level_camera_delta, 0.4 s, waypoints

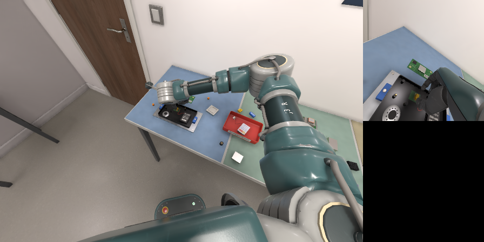R -22 538 455, -3 100 4, 50 -2 87, 11, tips 15 28 124, 15 65 126, 7 44 73, -10 41 65, -21 39 59. Base. Head -11 57. Camera 586, 0 84 55, 100 0 0

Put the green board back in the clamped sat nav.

R500497500500500500501t500500500i500501500m499500501r500500500l500500500 B500500500
